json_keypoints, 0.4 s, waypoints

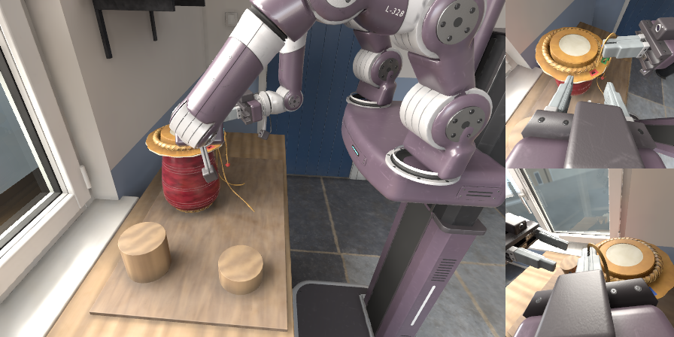R 510 -17 336, 90 42 -14, 42 -91 1, 3. L 519 76 319, 18 -83 -53, -98 -21 0, 60. Base. Camera 358 675 616, 5 -85 -53, -100 -8 2
{"right": {"points": [402.2, -67.3, 353.1, 505.1, -6.9, 335.9, 514.7, -27.5, 336.1]}, "left": {"points": [497.2, 175.5, 382.4, 479.5, 67.4, 319.2, 557.6, 84.3, 318.9]}, "base": [0.0, 0.0, 0.000]}

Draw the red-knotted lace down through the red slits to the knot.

{"right": {"points": [413.5, -72.3, 357.1, 509.1, -3.5, 331.9, 519.4, -20.7, 332.2]}, "left": {"points": [497.3, 175.3, 382.5, 479.6, 67.2, 319.2, 557.7, 84.2, 318.9]}, "base": [-0.1, 0.2, 0.000]}
